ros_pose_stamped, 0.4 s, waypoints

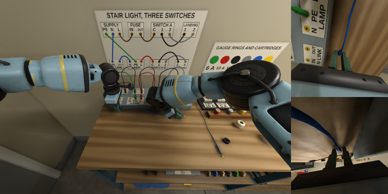R 546 -193 16, -1 -73 -68, 100 -1 0, 19. L 548 148 66, 0 0 -100, -100 1 0, 12. Base. Head 0 42. Camera 193 0 470, 74 0 -67, 0 -100 0
right_pose: {position: {x: 0.5457, y: -0.1930, z: 0.0156}, orientation: {x: 0.651, y: 0.646, z: -0.283, w: 0.281}}
right_gripper: {position: 0.0195}
left_pose: {position: {x: 0.5482, y: 0.1481, z: 0.0659}, orientation: {x: 0.703, y: -0.711, z: -0.001, w: 0.002}}
left_gripper: {position: 0.0125}
base: {forward: 0.0000, left: 0.0000, turn_left: 0.000}
head: {pan: 0.001, tilt: 0.732}

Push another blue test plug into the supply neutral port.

right_pose: {position: {x: 0.5456, y: -0.1953, z: 0.0135}, orientation: {x: 0.651, y: 0.646, z: -0.283, w: 0.281}}
right_gripper: {position: 0.0004}
left_pose: {position: {x: 0.5482, y: 0.1483, z: 0.0658}, orientation: {x: 0.703, y: -0.711, z: -0.001, w: 0.002}}
left_gripper: {position: 0.0005}
base: {forward: 0.0000, left: 0.0001, turn_left: 0.000}
head: {pan: 0.000, tilt: 0.732}
